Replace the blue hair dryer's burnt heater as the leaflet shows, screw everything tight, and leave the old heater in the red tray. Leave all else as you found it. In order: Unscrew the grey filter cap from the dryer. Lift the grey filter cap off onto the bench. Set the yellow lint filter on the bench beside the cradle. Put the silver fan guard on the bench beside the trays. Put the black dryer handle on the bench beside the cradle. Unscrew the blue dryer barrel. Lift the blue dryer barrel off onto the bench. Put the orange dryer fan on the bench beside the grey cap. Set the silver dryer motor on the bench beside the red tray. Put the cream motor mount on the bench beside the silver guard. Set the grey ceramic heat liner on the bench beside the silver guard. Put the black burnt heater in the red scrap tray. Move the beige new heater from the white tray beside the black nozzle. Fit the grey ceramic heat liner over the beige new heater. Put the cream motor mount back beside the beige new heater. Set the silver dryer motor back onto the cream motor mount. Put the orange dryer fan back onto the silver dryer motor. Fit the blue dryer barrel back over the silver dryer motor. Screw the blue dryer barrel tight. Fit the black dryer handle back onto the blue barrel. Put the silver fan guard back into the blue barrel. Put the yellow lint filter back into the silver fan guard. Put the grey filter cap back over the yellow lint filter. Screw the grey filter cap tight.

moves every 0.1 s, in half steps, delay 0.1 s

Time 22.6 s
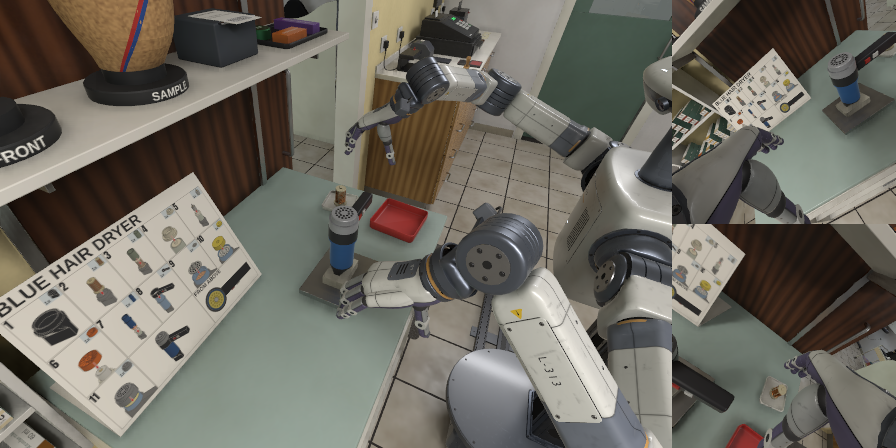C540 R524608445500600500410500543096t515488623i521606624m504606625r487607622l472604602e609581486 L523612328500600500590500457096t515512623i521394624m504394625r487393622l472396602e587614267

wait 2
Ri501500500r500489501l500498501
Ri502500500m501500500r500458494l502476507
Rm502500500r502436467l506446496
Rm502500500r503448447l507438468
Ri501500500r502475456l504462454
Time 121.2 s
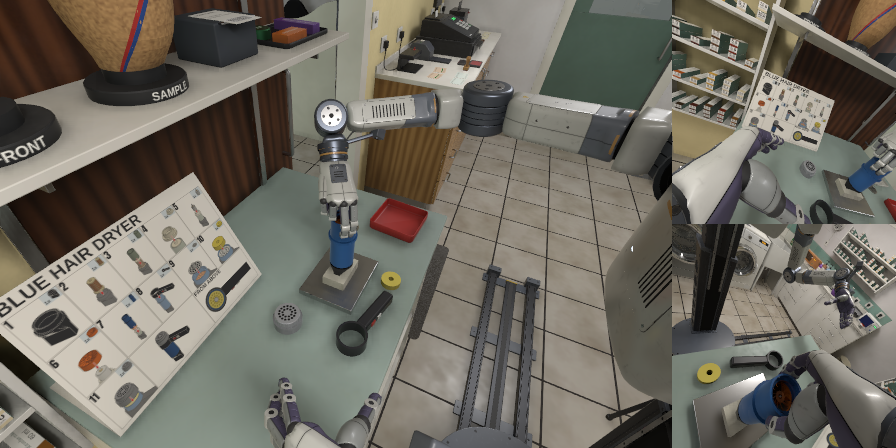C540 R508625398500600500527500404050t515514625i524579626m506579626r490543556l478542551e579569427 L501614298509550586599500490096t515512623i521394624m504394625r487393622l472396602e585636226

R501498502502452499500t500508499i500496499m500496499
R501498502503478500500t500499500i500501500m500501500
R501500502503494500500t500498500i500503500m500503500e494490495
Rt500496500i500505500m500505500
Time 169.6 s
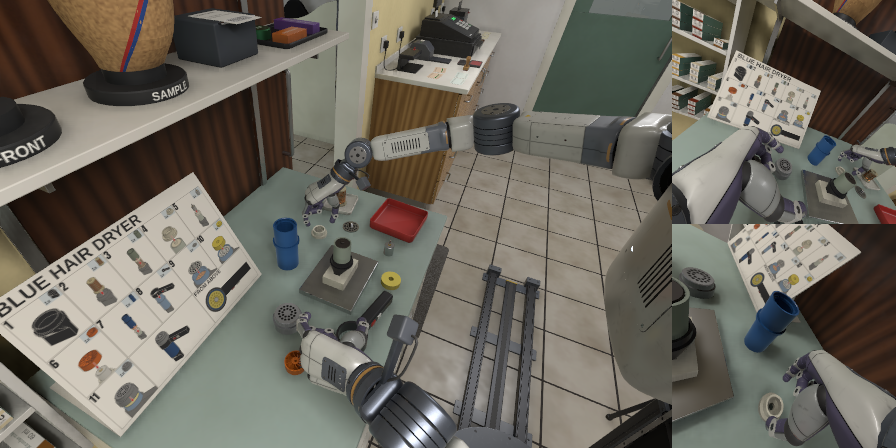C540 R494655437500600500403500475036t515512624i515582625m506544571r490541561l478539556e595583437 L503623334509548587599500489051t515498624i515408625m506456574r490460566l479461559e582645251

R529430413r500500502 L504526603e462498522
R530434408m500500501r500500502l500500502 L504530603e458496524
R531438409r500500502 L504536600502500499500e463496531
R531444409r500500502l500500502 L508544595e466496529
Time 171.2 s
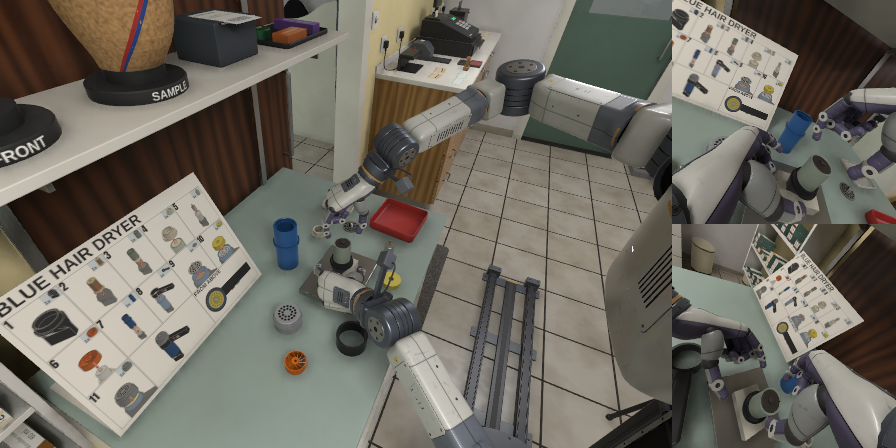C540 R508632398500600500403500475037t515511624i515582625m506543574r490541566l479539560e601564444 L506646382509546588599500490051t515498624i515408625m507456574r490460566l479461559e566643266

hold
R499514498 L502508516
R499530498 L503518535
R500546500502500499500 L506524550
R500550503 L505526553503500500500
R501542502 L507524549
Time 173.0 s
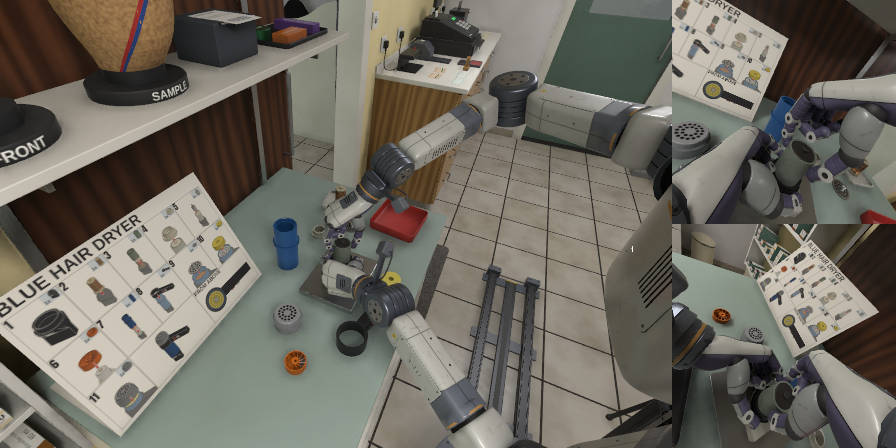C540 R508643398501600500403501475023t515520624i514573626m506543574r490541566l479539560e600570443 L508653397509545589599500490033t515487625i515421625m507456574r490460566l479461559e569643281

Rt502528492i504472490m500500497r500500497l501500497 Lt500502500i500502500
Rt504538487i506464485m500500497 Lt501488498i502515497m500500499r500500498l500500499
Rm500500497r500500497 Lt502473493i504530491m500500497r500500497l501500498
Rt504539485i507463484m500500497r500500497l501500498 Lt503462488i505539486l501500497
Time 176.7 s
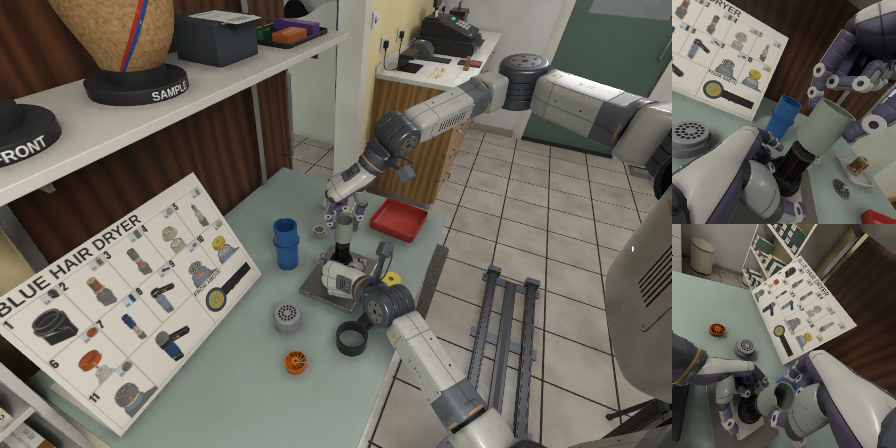C540 R508625398500600500403501475021t515521624i515570625m507545562r490543556l478541551e602561445 L508654397509545589599500490053t515499624i515406625m507457573r490459562l479461557e569643281

Lr500500502l500500502
Ll500500501
Lm500500501
Lr500501501
hold
L500500503
Lm499500500
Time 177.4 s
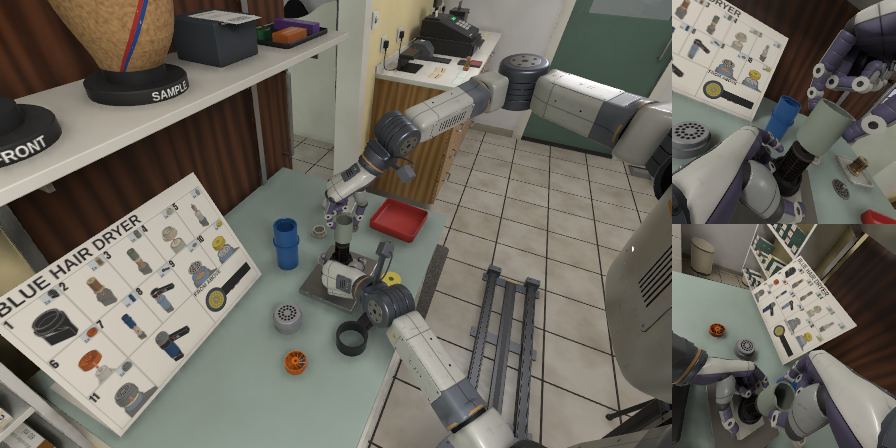C540 R508625398501600500403501475021t515521624i515570625m507545562r490543556l478541551e602561445 L508654397509545589599500490052t515499624i515408625m507457574r490460566l478461559e569643281

hold
Lm499500501
hold
R500498500 L500498497
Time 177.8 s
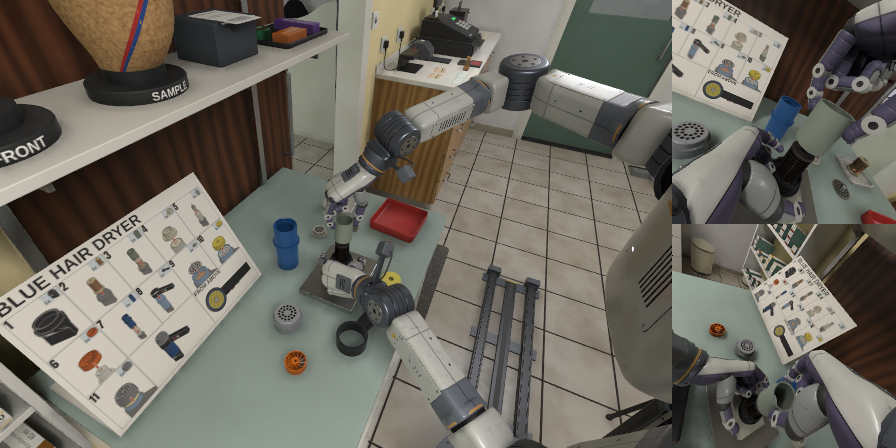C540 R508625398501600500403501475021t515521624i515570625m507545562r490543556l478541551e602561445 L508654397509545589599500490052t515499624i515408625m506457574r490460566l478461559e569643281

R501484504 L499488478
R504470509 L497476453
R512474528 L492462430499500498500m501500500e480502431
R521494547 L492452415e467496415
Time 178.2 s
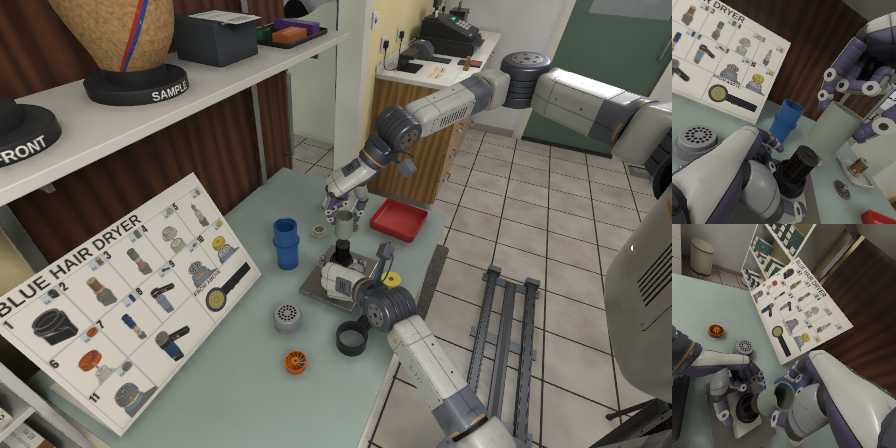C540 R508622399500600500403500475021t515521624i515570625m507545562r490543556l478541551e602560445 L507651392509545589599500490052t515499624i515408625m506457575r490460566l478461559e569644278

R527526569 L492444413e464490411
R529554580 L492440415
R532574583498500501500 L491438418
R530580577t502538485e545532515 L491438418
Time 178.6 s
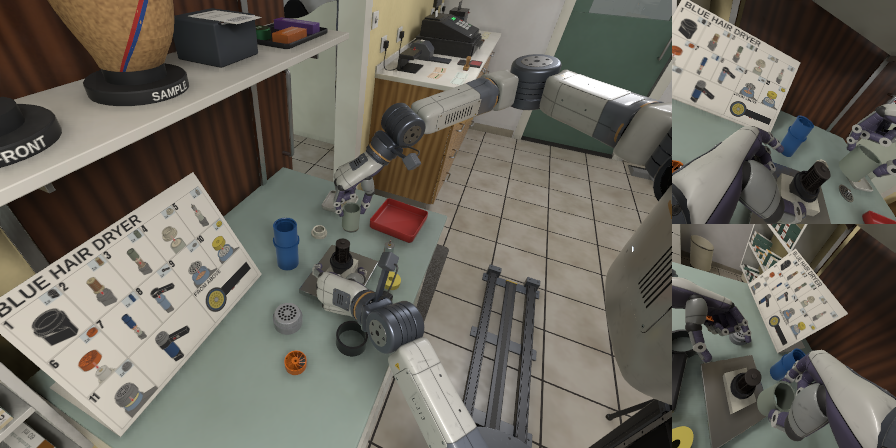C540 R513628412501600500403501475021t515521624i515570625m507545562r490543556l478541551e610562448 L506640375509545589600500490052t515499624i515408625m506457575r490460566l478461559e563642261

R528584571e537530511 L492444415498500501500
R526586565e525532504 L491452411e479470415
R524590562 L492462405e487462406
R521590554 L494468401497502500500
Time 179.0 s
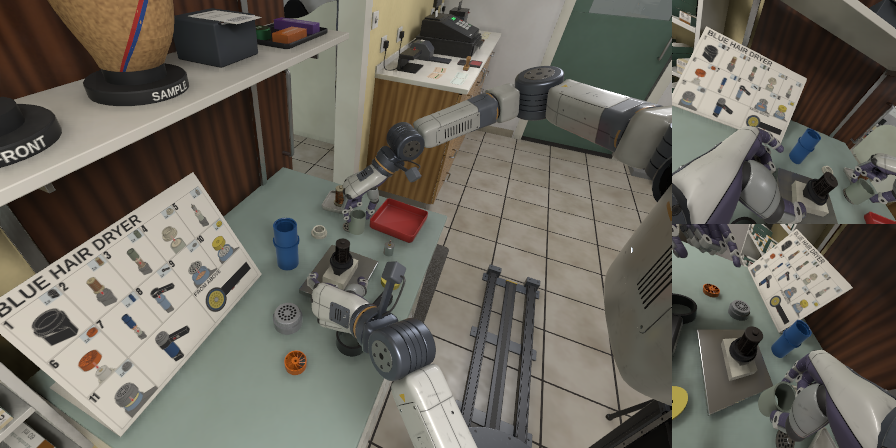C540 R519644426500600500403500475021t512522624i515570625m507545562r490543556l478541551e617569451 L504629359508546588600500490052t515499624i515408625m506457575r490460566l478461559e559639246

R515580538 L496474400
R509564523t507538485 L493476400
R504544509 L492476398498500501500
R501530502 L492476395
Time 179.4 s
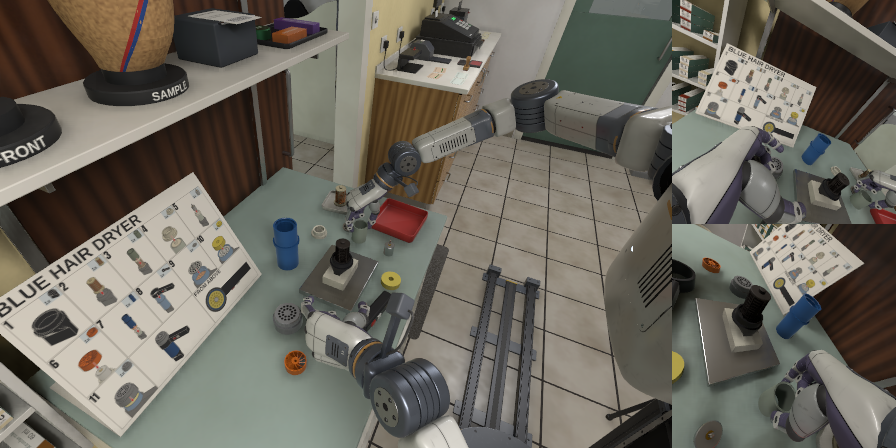C540 R521659433500600500403500475021t512522624i515570625m507545562r490543556l478541551e618576450 L503624339509547588599500490052t515499624i515408625m506457575r490460566l478461559e559629226

R499514498 L493476397497500500500
L494476399
L494476401497500500500e518380401
L494478404e521368409
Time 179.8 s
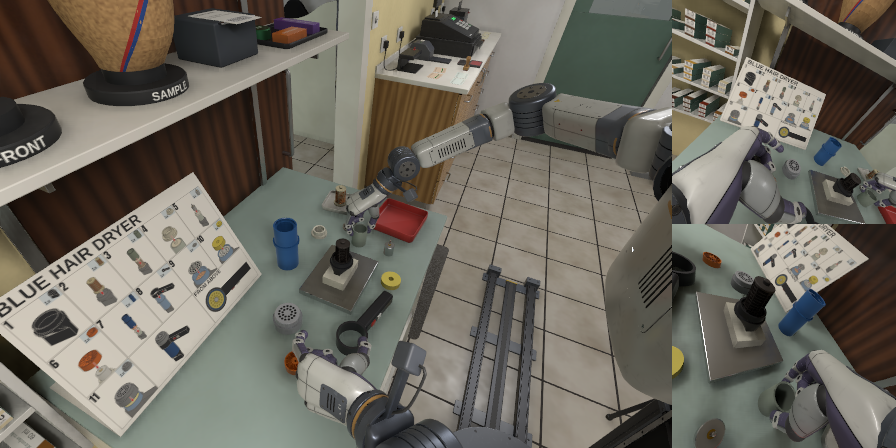C540 R521661433500600500403500475021t513522624i515571625m507545562r490543556l478541551e618578450 L502619319509549587599500490052t515499624i515408625m506457575r490460566l478461559e562612206

L494478411e525378428
L496480422498500501500e534410451
L496484439e540452470
Rt507538485 L497488453e533470481
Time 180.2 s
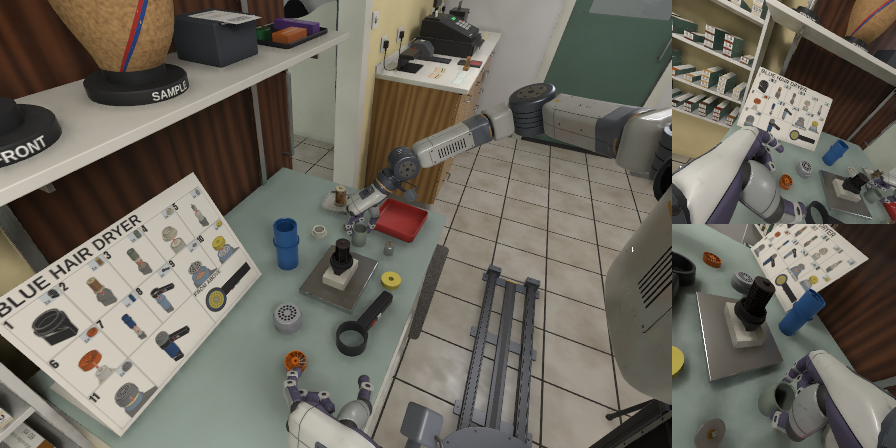C540 R521661433500600500403500475021t513522624i515571625m507545562r490543556l478541551e618578450 L501615303509550586599500490052t515499624i515408625m506457575r490460566l478461559e567590191

L496494471
hold
hold
hold
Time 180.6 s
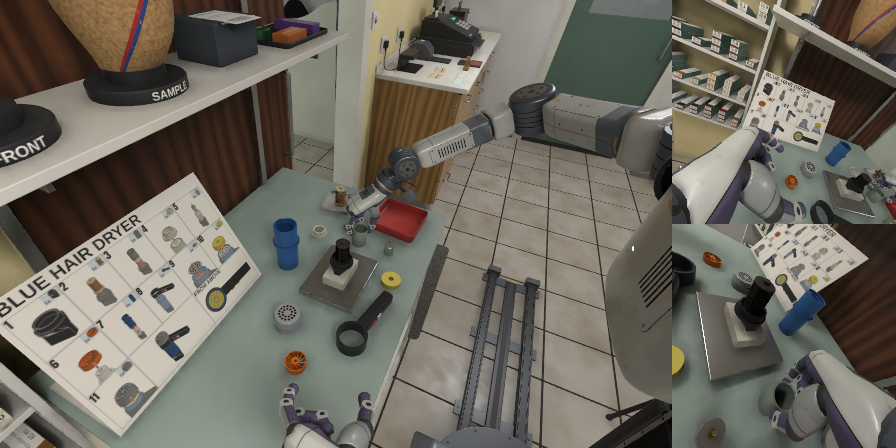C540 R521661433500600500403500475021t514522624i515571625m507545562r490543556l478541551e618578450 L501614298509550586599500490052t515499624i515408625m506457575r490460566l478461559e572585189

hold
hold
L499502498
hold
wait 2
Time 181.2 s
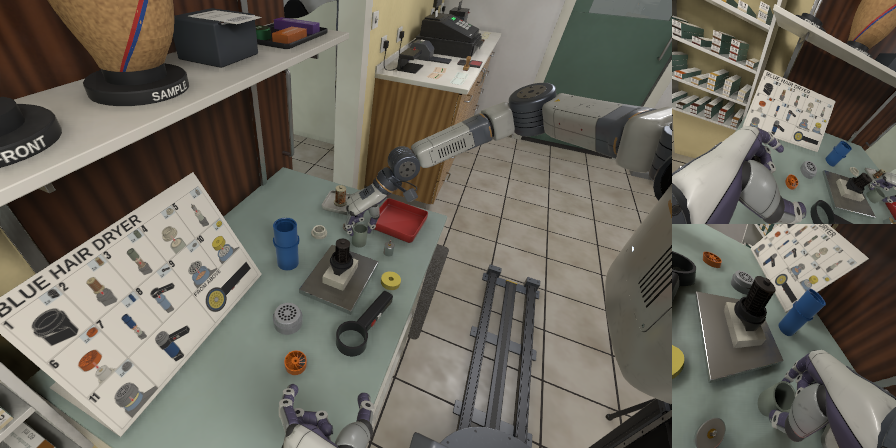C540 R521661433500600500403500475021t514522624i515571625m507545562r490543556l478541551e618578450 L501614298509550586599500490052t515499624i515408625m506457575r490460566l478461559e572585189

Rt504523494i503478494
Rt500502500i500498500
Rt500498500i500502500
Rt500496500i500503500
Rt500491500i500508500m500499502r500499502l500499501
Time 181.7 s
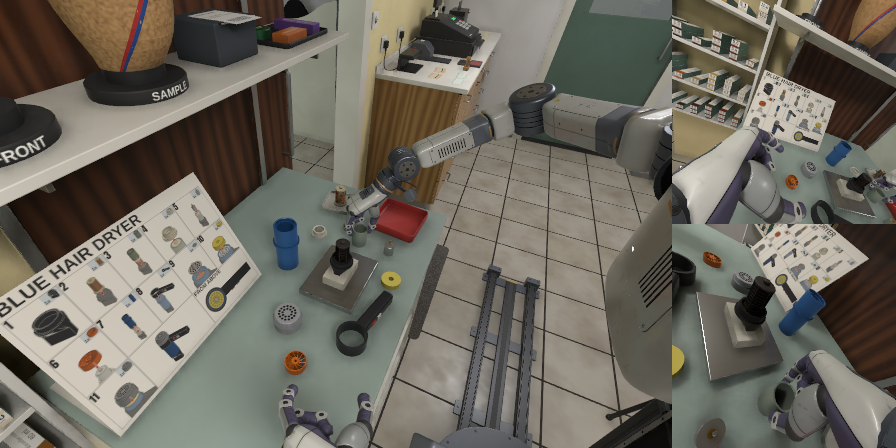C540 R521661433500600500403500475024t514520624i514573625m507545562r490543556l478541551e618578450 L501614298509550586599500490052t515499624i515408625m506457575r490460566l478461559e572585189

Rt501490500i501511500m500499507r500498504l500499503
Rt501494500i501506500m500498507r500496505
Rt501499500m500499507r500498506l501499505
R500498500t500502500m500500505r500500504
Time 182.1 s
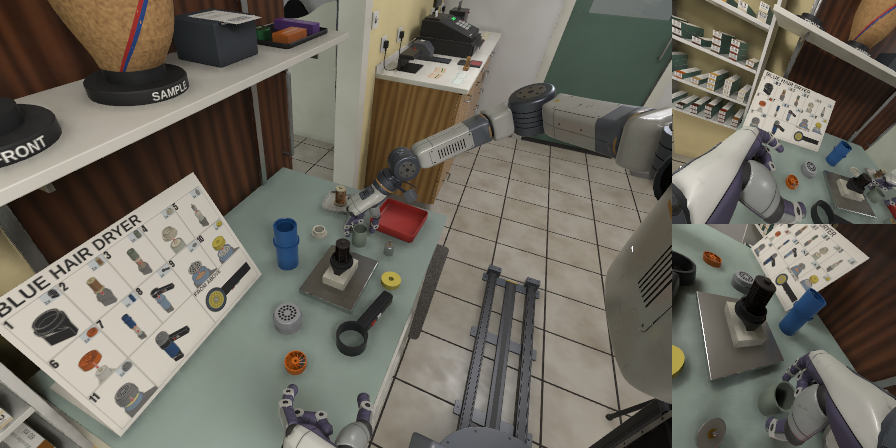C540 R521662433500600500403500475037t515511624i515582625m507544568r490541559l478540553e618578449 L501614298509550586599500490052t515499624i515408625m506457575r490460566l478461559e572585189

Rm500501504r500501503l500500503
R500490500r500500502l500500502
R500472500r500500502l500500502
R497450495t501503500i500497500r500500502l501499502
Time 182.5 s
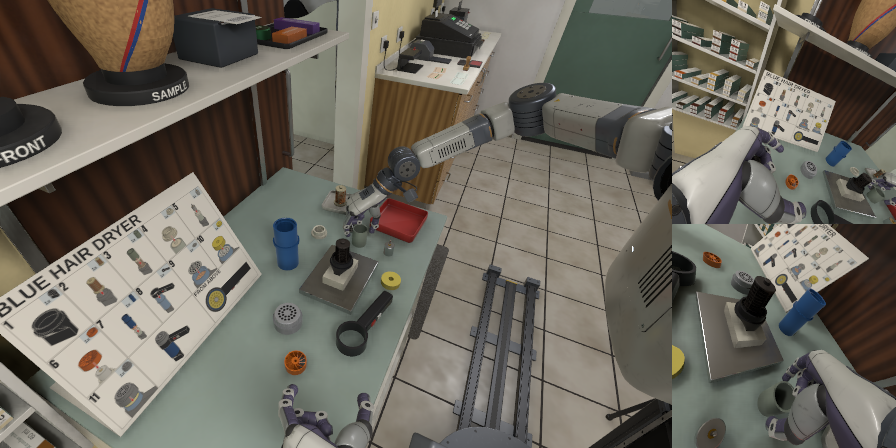C540 R521661433500600500403500475035t515512624i515581625m507544573r490541564l478540557e618578450 L501614298509550586599500490052t515499624i515408625m506457575r490460566l478461559e572585189

R494430485t501512499i501488499m500500499r500500499l501500500e505466507
R487420468t500505500i500495500m500500501r500500501l501500501e496458505
R478416445t499498500i499502500
R470424423t500494501
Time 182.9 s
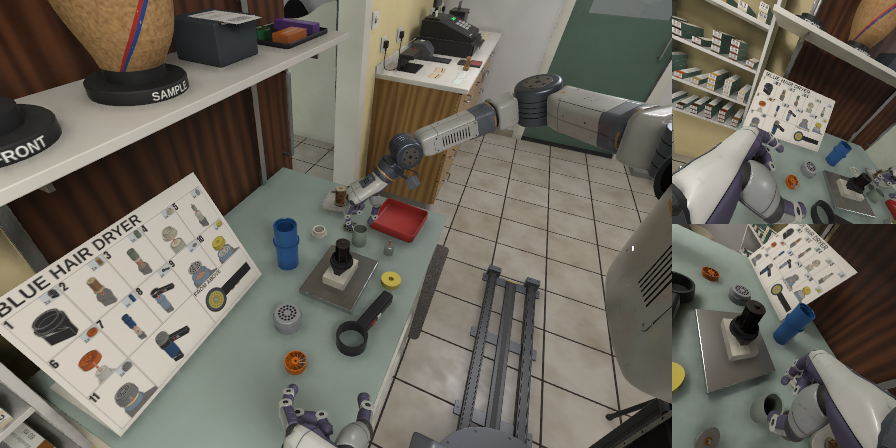C540 R520649430499600500403499475024t516520624i516573625m507544573r490540565l479539559e619572451 L501614298509550586599500490052t515499624i515408625m506457575r490460566l478461559e572585189

R465428412 L500500500
R463436406
R463444406e445472480
R464456408
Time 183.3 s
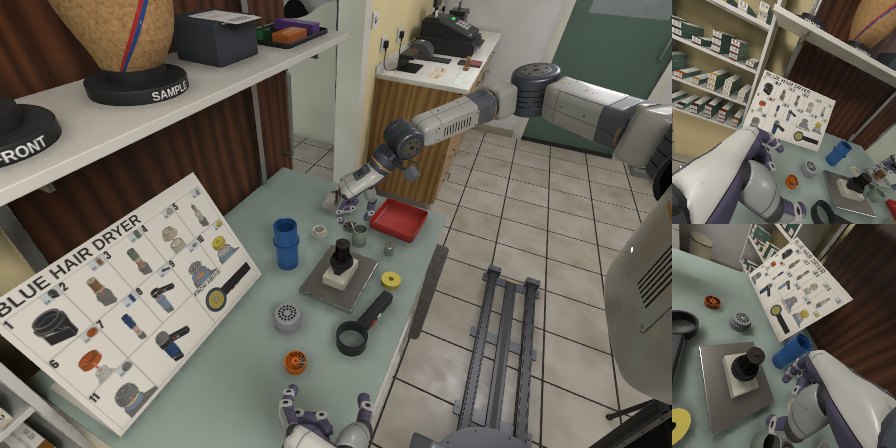C540 R514635414500600500403500475032t515514625i515579625m507544574r490541566l479539560e612566449 L501614298509550586599500490052t515499624i515408625m506457575r490460566l478461559e572586189

R470476423
R479496446
R489514471
R497518492
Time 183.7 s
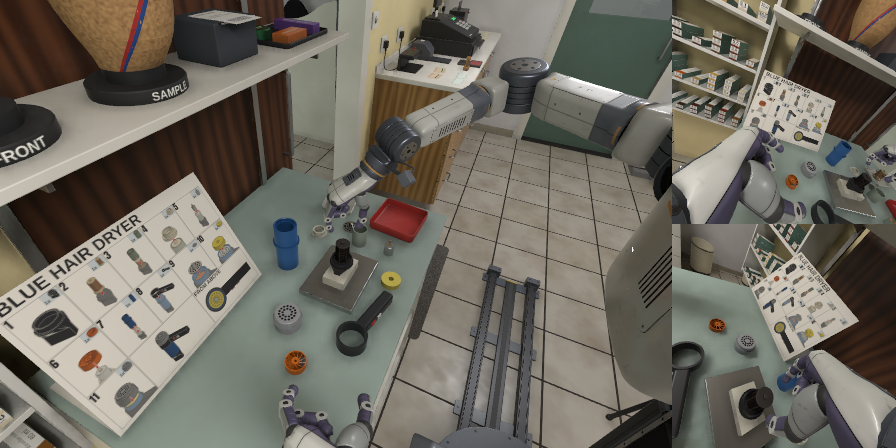C540 R508629399500600500403500475033t515514625i515579625m507544574r490541566l479539560e603563445 L501614298509550586599500490052t515499624i515408625m506457575r490460566l478461559e572586189

R500512500
hold
hold
hold
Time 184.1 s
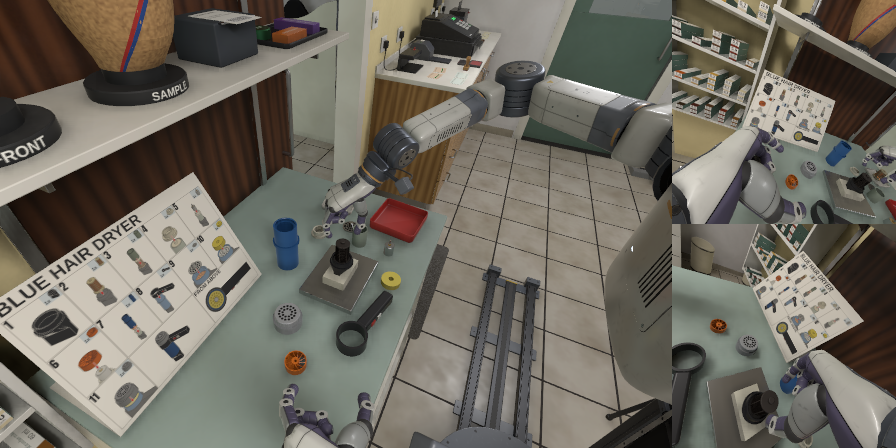C540 R508632398500600500403500475033t515514625i515579625m507544574r490541566l479539560e601565444 L501614298509550586599500490052t515499624i515408625m506457575r490460566l478461559e572586189

hold
hold
hold
R501514502
R503528500
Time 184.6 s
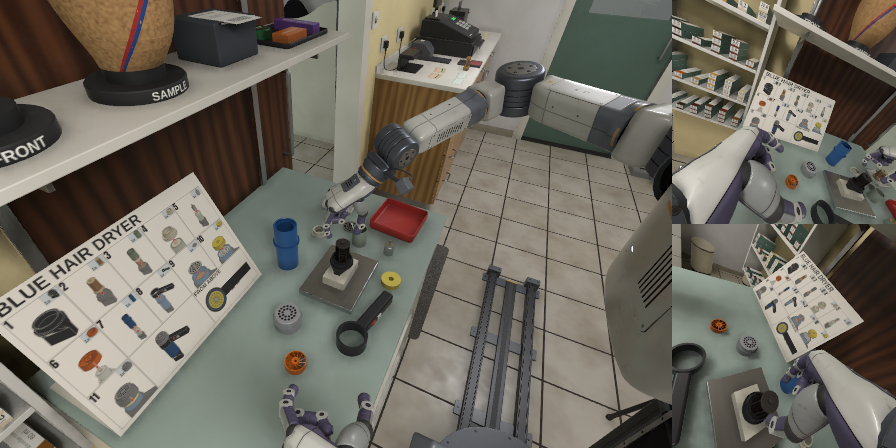C540 R508632398500600500403500475033t515514625i515579625m507544574r490541566l479539560e602565444 L501614298509550586599500490052t515499624i515408625m506457575r490460566l478461559e572586189

R502542499
R502546499
R500538500e495514496
R500526500e495508496
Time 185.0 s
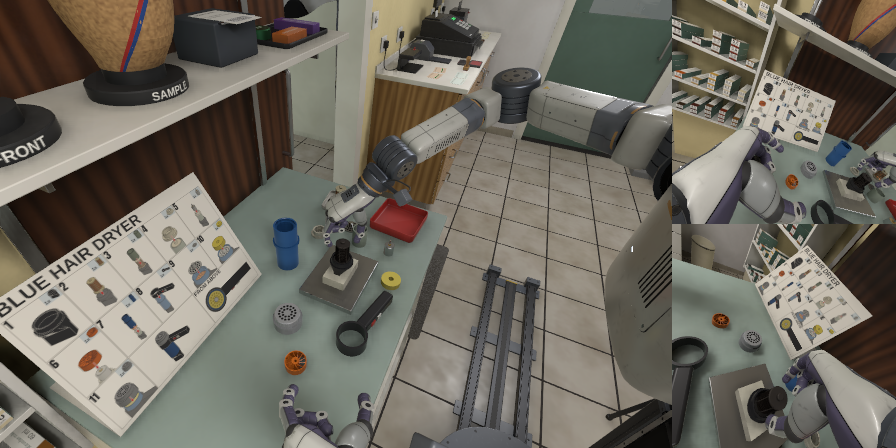C540 R508639398500600500403500475033t515514625i515579625m507544574r490541566l479539560e601568444 L501614298509550586599500490052t515499624i515408625m506457575r490460566l478461559e572586189

R500512500e496500498
hold
hold
R498498501t499508500i500494500
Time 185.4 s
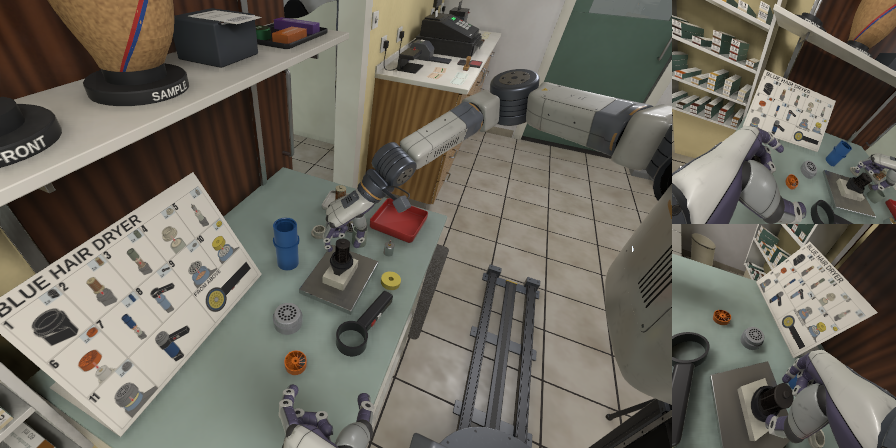C540 R508642398500600500403500475033t515514625i515579625m507544574r490541566l479539560e600569444 L501614298509550586599500490052t515499624i515408625m506457575r490460566l478461559e572586189

Rt499514500i500488500
Rt500512500i500488500
Rt501504499i501497500m500500499
Rt501509497i501492498m500500498r500500498l500500498
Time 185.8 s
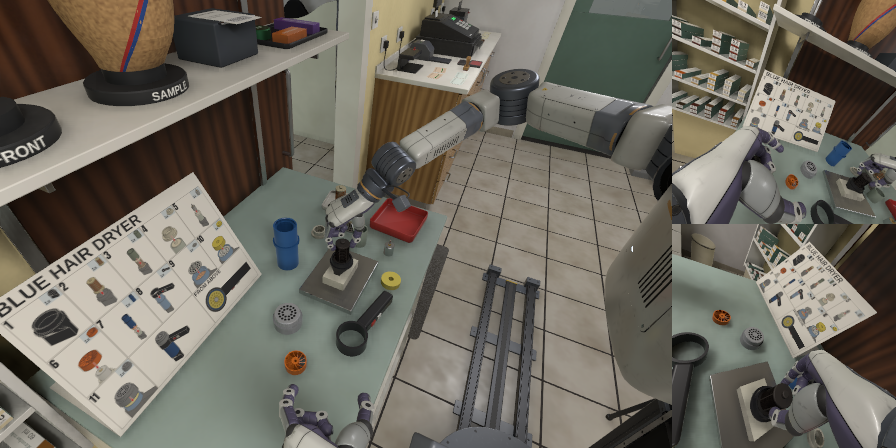C540 R508642398500600500403500475018t515524625i515570626m507544574r490541566l479539560e600569444 L501614298509550586599500490052t515499624i515408625m506457575r490460566l478461559e572586189

Rt501515495i502486496m500500497r500500497
Rt501517496i502484496m500500497l500500497
Ri502484496m500500497r500500497
Rm500500497r500500497l501500498
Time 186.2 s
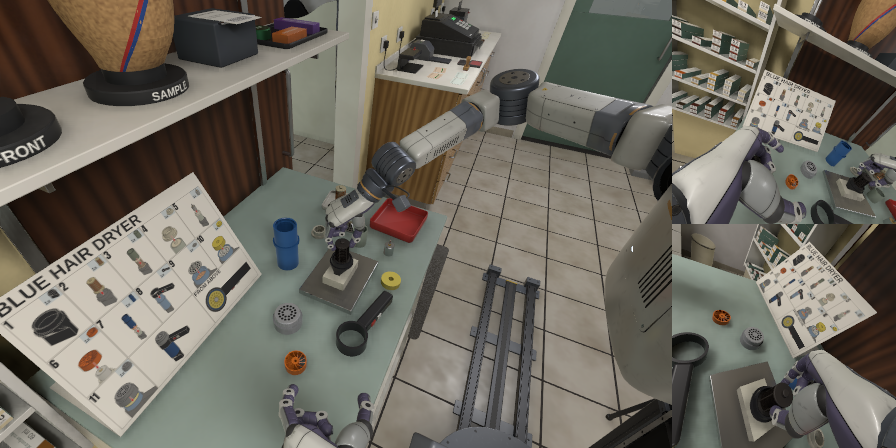C540 R508642398500600500403500475016t515526624i515570625m507544571r490540563l479540557e600569444 L501614298509550586599500490052t515499624i515408625m506457575r490460566l478461559e572586189

Rm500500497l501501498
Rm500500497r500500497l501501498
hold
R500490500m500500497r500501497l500500498
R500474500
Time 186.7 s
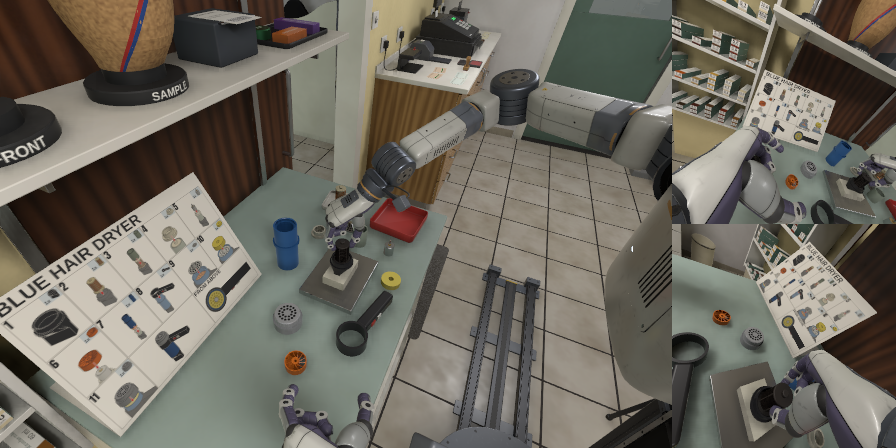C540 R508642398500600500403500475016t515526624i515570625m507544567r490541560l479540554e600569444 L501614298509550586599500490052t515499624i515408625m506457575r490460566l478461559e572586189

R501460502m500500497r500501497l500500498
R506456505500502500500
R518464522500504500500
R534478545500508500500m500501499r499501499l500501499
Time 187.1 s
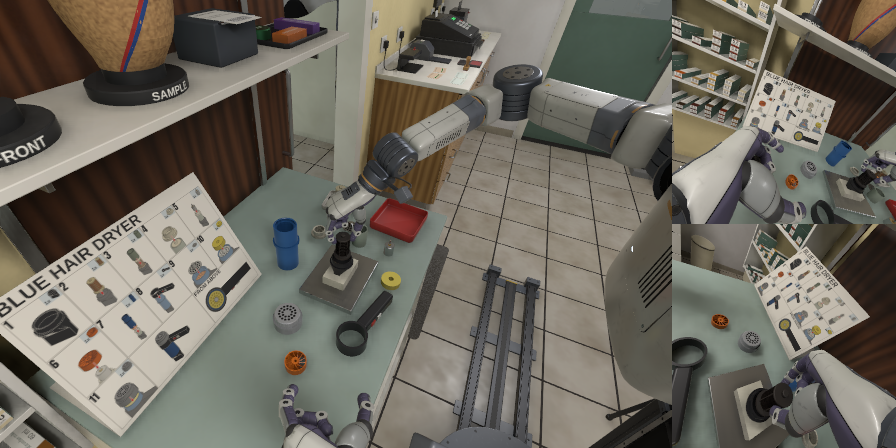C540 R509636398500600500403500476016t515526624i515570625m507544564r490541557l479540552e602566445 L501614298509550586599500490052t515499624i515408625m506457575r490460566l478461559e572586189

R553494568500512500500
R566504583500514500500e581494531
R571508590500516500500e586494528
R572512591500516500500
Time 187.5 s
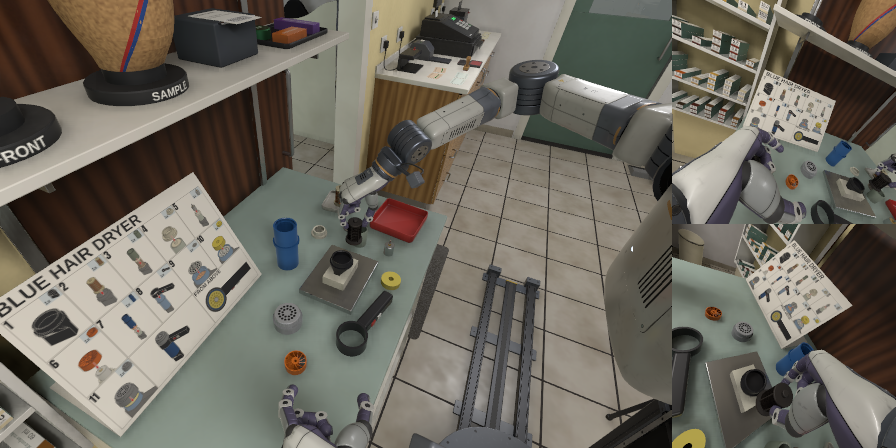C540 R517633410499600500402499483016t515526624i515570625m507545563r490542556l478541551e613565450 L501614298509550586599500490052t515499624i515408625m506457575r490460566l478461559e572586189

R571514590500516500500
R570518588499516498500
R571518590500516497500
R571520590502516499500
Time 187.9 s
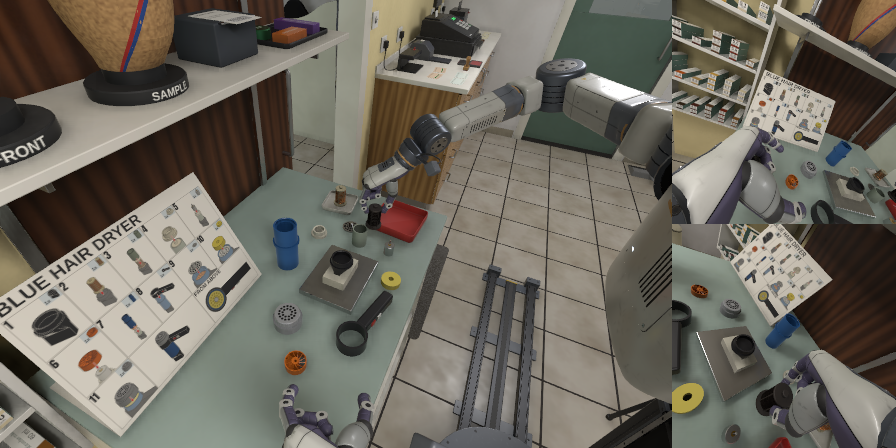C540 R531636427499600500400499493016t515526624i515570625m507545563r490542556l478541551e631565454 L501614298509550586599500490052t515499624i515408625m506457575r490460566l478461559e572585189

R570520588500514500500
R568522586500514500500e568496499
R563522583500514500500
R552522571500512500500
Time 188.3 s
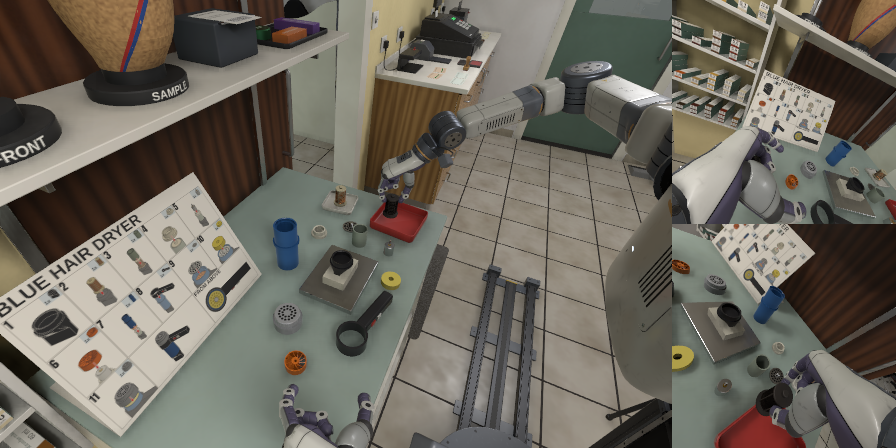C540 R544640444500600500400500503016t515526624i515570625m507545563r490542556l478541551e646566454 L501614298509550586599500490052t515499624i515408625m506457575r490460566l478461559e572585189

R539522551500510500500
R522522528
R509516513
R502508503
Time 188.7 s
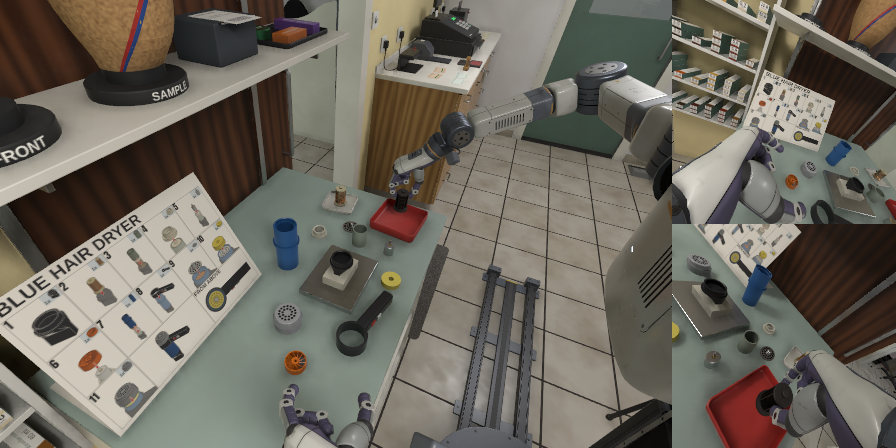C540 R553644455500600500401500510016t515526624i515570625m507545563r490542556l478541551e653566453 L501614298509550586599500490052t515499624i515408625m506457575r490460566l478461559e572586189

hold
hold
hold
R502516499
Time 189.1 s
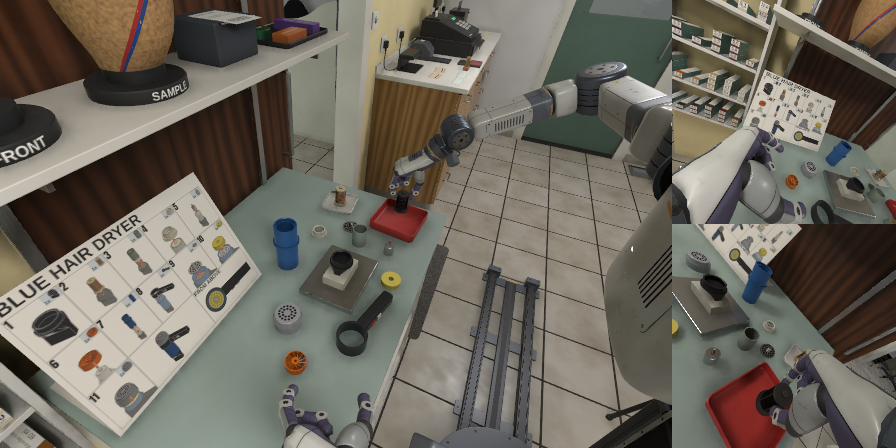C540 R553645455500600500401500510016t515526624i515570625m507545563r490542556l478541551e653566453 L501614298509550586599500490052t515499624i515408625m506457575r490460566l478461559e572586189

R506536498502500499500
R506552498
R503552500
R500544500
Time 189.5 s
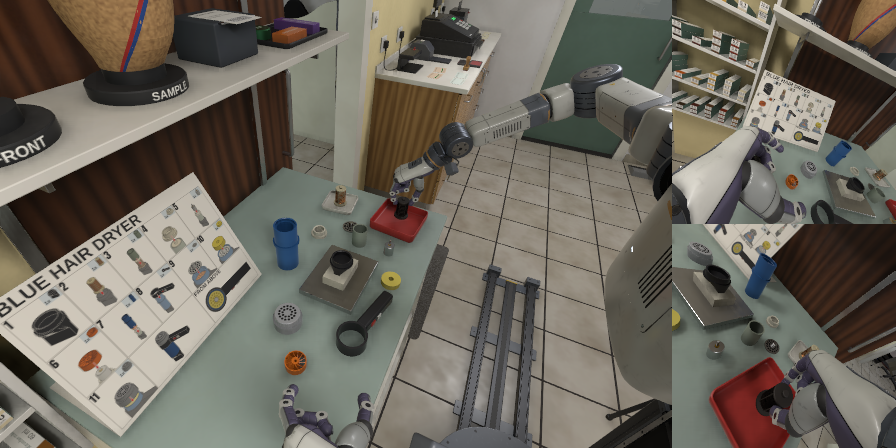C540 R554652455500600501401500510016t515526624i515570625m507545563r490542556l478541551e652568453 L501614298509550586599500490052t515499624i515408625m506457575r490460566l478461559e572586189

R500534500
R500520500
hold
hold
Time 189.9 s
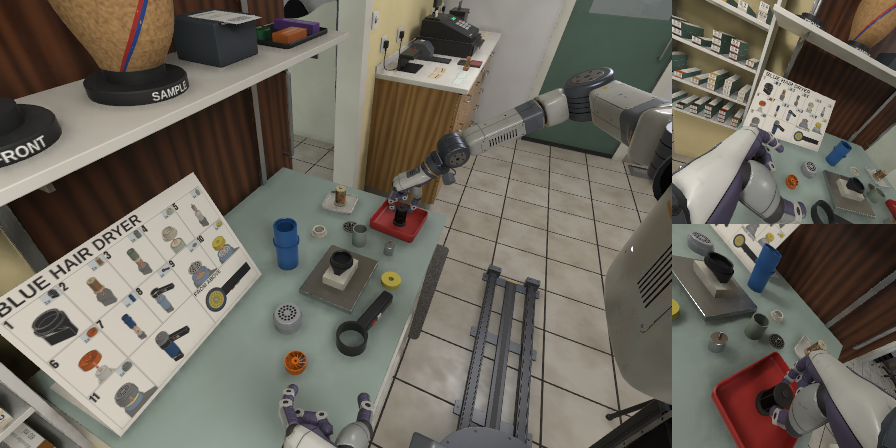C540 R554658455500600501401500510016t515526624i515569625m507545563r490542556l478541551e650570454 L501614298509550586599500490052t515499624i515408625m506457575r490460566l478461559e572586189

hold
Rt500508498i501492498
Rt500501500i500499500
Rt500498500i500502500
Rt500496500i500504500
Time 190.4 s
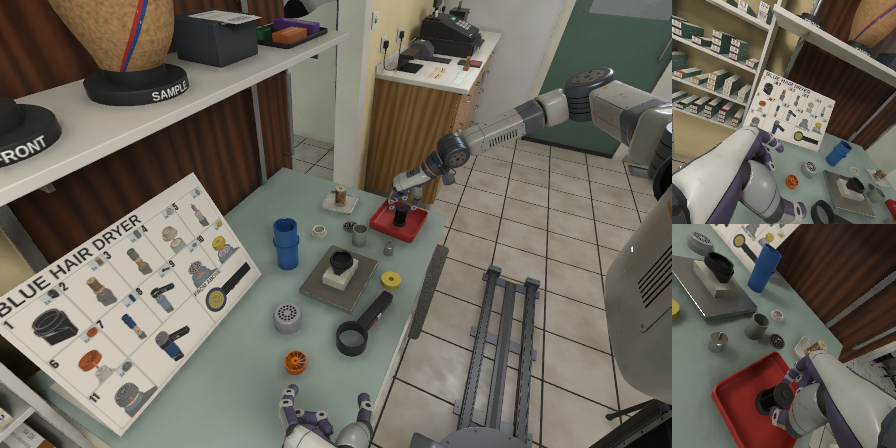C540 R554658455500600501401500510018t515525624i515570625m507545563r490542556l478541551e650570454 L501614298509550586599500490052t515499624i515408625m506457575r490460566l478461559e572586189

Rt500491500i500508500m500499503r500499502l500499501
Rt500491500i500508500m500499507r501497503l500499504
R500498500t500494500i500504500m500498507r500499506l500499503
Rm499499507r500499504l501499506
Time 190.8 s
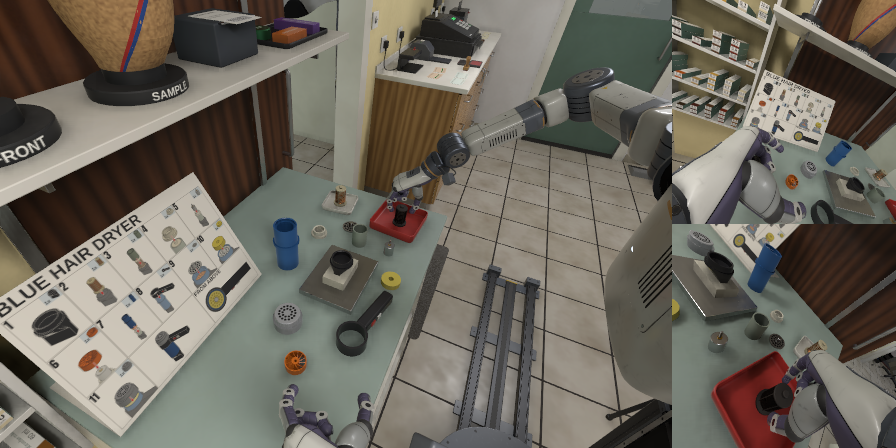C540 R554658455500600501401500510030t514516624i515578625m507544568r490540559l478540554e650570454 L501614298509550586599500490052t515499624i515408625m506457575r490460566l478461559e572586189

Ri500499500r500500503
Rm500501503r500500502
R500490500r500500502l500500502
R500472500m500500501r500500502
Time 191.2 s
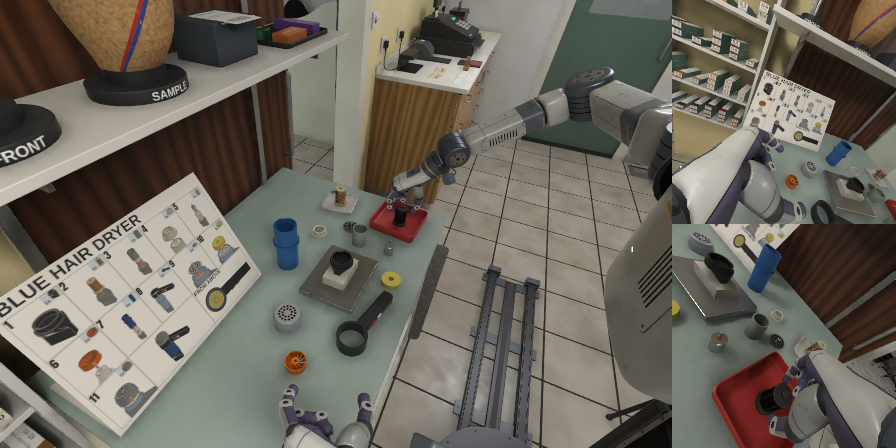C540 R554658455500600501401500510031t514515624i515578625m506543573r490540563l479540558e650570454 L501614298509550586599500490052t515499624i515408625m506457575r490460566l478461559e572586189

R497456502t500499500i500501500m500500501r500500502
R491450504r500500502
R470454514500504500500e485482503
R444462528500506500500
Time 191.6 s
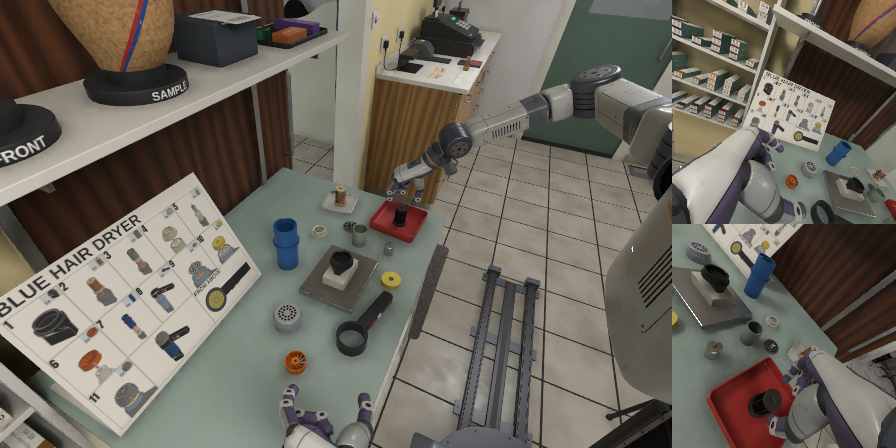C540 R553650456500600501401500510032t514515624i515579625m506544574r490540565l478540559e652568453 L501614298509550586599500490052t515499624i515408625m506457575r490460566l478461559e572586189

R417470542500510500500
R403478549499510498500
R397482551500512500500
R397488551500512500500
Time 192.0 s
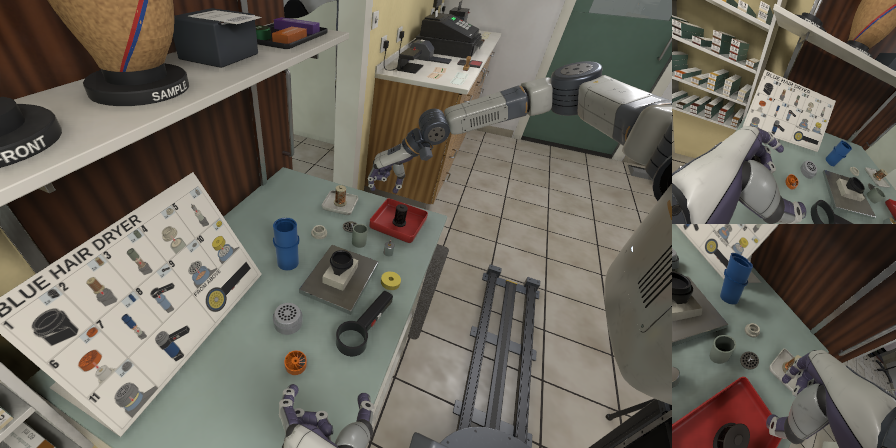C540 R537644464501600500401501516032t514515624i515579625m506544574r490540566l478540559e640567454 L501614298509550586599500490052t515499624i515408625m506457575r490460566l478461559e572586189

R397492551501512502500
R399498552501510502500e388516476
R409506547501510502500
R420512542503510500500
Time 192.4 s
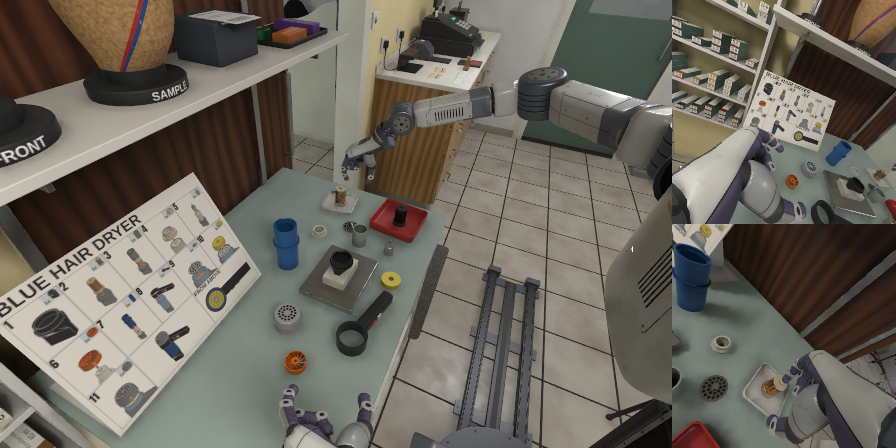C540 R517643473500600500403500524032t514515624i515579625m506544574r490540566l478540559e620569451 L501614298509550586599500490052t515499624i515408625m506457575r490460566l478461559e572586189

R446520528
R473526514
R493522507
hold
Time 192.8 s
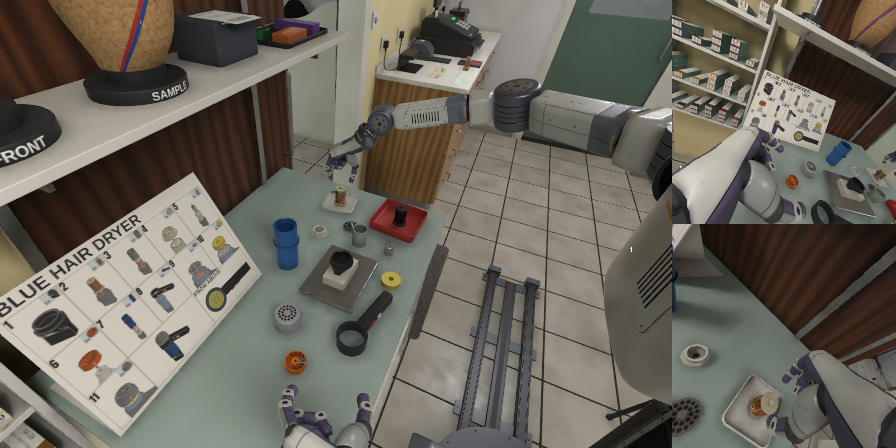C540 R508647478501600500404500527032t514515624i515579625m506544574r490540566l478540559e605574445 L501614298509550586599500490052t515499624i515408625m506457575r490460566l478461559e572586189

hold
R500500500500500500500
hold
hold
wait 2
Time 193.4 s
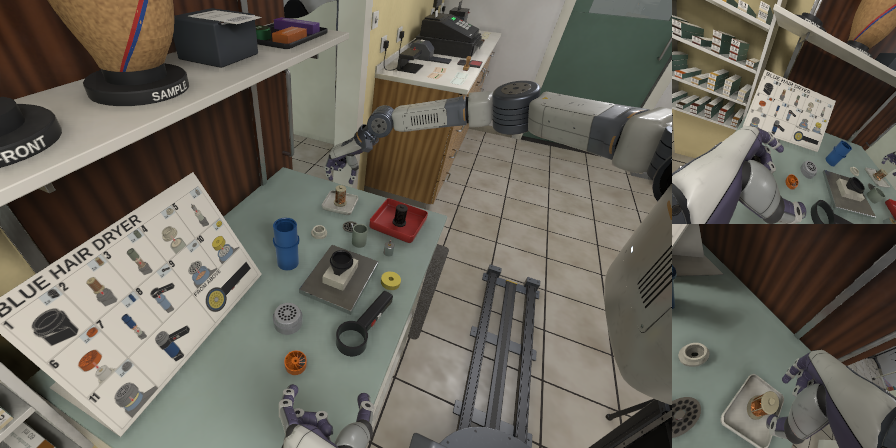C540 R508648478500600500404500527032t514515624i515579625m506544574r490540566l478540559e605575445 L501614298509550586599500490052t515499624i515408625m506457575r490460566l478461559e572586189

R503514500
R503528500498500501500
R503544500
R500546500
R500540500
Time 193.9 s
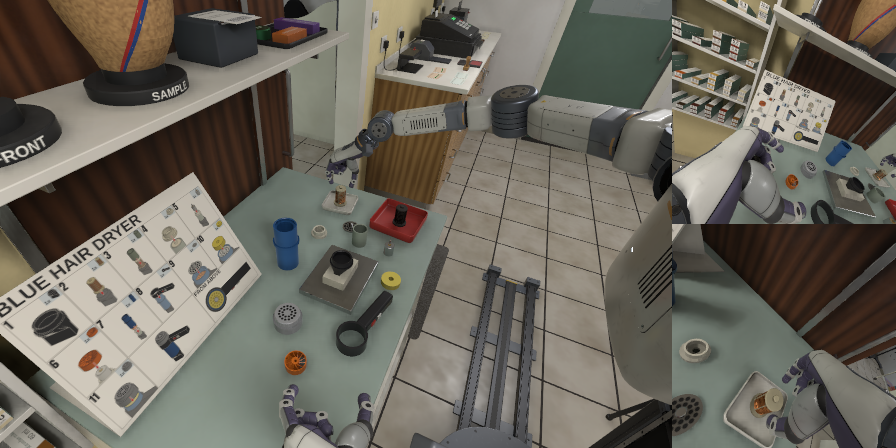C540 R508652478500600500404500527032t514515624i515579625m506544574r490540566l478540559e604578444 L501614298509550586599500490052t515499624i515408625m506457575r490460566l478461559e572586189

R500526500
hold
hold
R500500500
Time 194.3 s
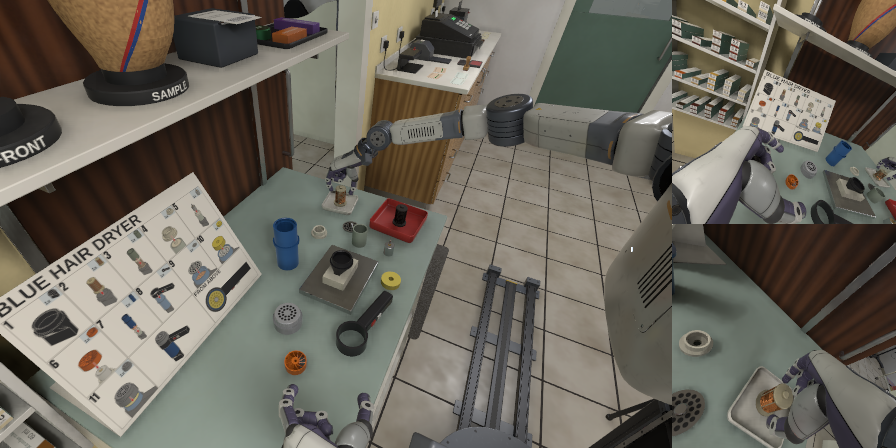C540 R508658478500600500404500527032t514515624i515579625m506544574r490540566l478540559e603582443 L501614298509550586599500490052t515499624i515408625m506457575r490460566l478461559e572586189

Rt500512500i500488500
hold
Rt500511500i500489500
Rt501504499i501496499m500500499
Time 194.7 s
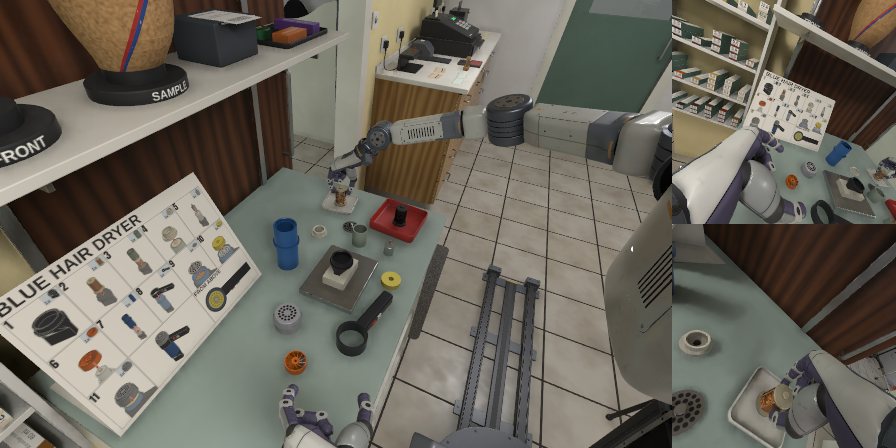C540 R508658478500600500404500527019t514523624i515570625m506544574r490540566l478540559e603582443 L501614298509550586599500490052t515499624i515408625m506457575r490460566l478461559e572586189

Rt501509498i501491498m500500497r500501498l501500498
Rt502515496i503485496r500500497
Rt501515496i502485496m500500497l501500497
Rt501517496i502483496m500500497r500500497
